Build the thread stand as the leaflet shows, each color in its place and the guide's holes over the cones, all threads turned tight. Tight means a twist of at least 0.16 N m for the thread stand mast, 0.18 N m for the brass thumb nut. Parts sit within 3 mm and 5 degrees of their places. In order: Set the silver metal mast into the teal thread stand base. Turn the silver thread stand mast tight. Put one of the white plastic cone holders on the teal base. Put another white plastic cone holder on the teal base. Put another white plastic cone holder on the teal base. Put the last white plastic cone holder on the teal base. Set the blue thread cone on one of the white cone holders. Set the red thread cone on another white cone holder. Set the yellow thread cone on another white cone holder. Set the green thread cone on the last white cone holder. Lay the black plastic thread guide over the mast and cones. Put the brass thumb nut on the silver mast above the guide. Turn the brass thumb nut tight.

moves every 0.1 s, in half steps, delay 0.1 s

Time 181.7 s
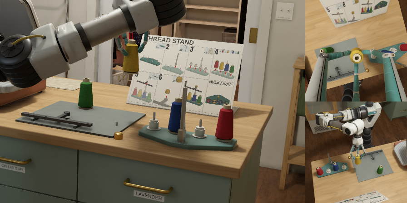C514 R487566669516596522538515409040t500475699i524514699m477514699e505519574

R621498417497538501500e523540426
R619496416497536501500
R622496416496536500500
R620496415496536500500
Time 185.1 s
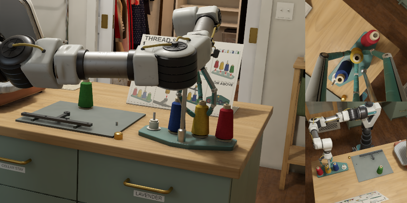C514 R543605631524597507482511402040t500475699i524515699m477514699e513553539

Rt500499500i501500500m499500500
Ri501501500m499501500
Rt500498500i501501500m499501500
Rt500498500i502501500m498501500
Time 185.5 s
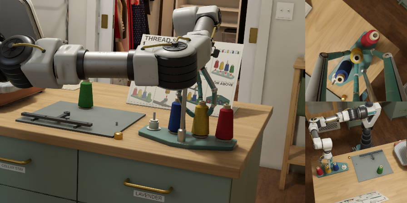C514 R543605631524597507482511402044t500474699i525516699m476515700e513553539

Rt500496500i503502500m497502500
Ri502501500
R498494499t500497500i501500500
R498486499t500493500i505502500m495502500
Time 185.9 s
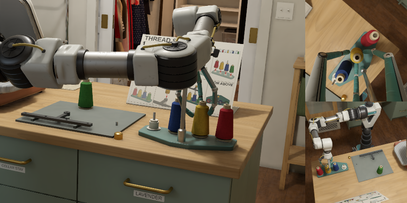C514 R543605631524597507482511402051t500470699i528517699m473517700e513552539

R496470500i504502500m495502500
R493440501
R485414503500498500500i501500500
R458408516501490498500e498460517
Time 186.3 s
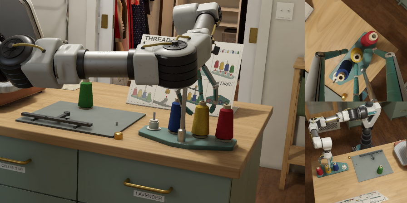C514 R543602631524597507482511402061t500463699i532519699m468519700e513552540

R422418531502480496500e499458520
R392444544505472496500
R372468552505466496500
R364488554504464497500
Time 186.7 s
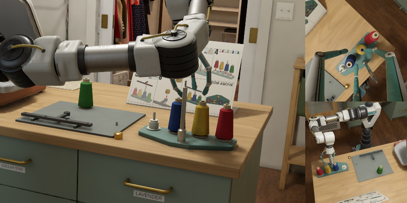C514 R534589635524596510490513401061t500463699i532519699m468519700e513545543

R362496558505462498500
R361498560505462498500
R362498562506462497500e496462541
R365498566506462497500
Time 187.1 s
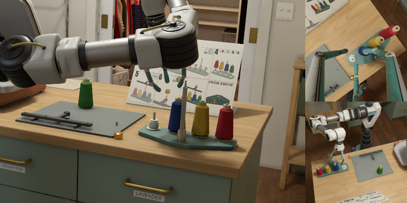C514 R514588645524596517510515402062t500463699i532519699m468519700e513541548

R367498572505462498500
R369498575505462498500
R373500580505462498500e484452577
R377498586506462497500e479450582
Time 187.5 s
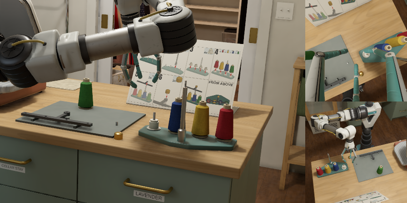C514 R493588656522595524530517406062t500463699i532519699m468519700e511533558

R379498590506462497500
R384498594506462497500
R388500599506462497500
R392498604508462498500
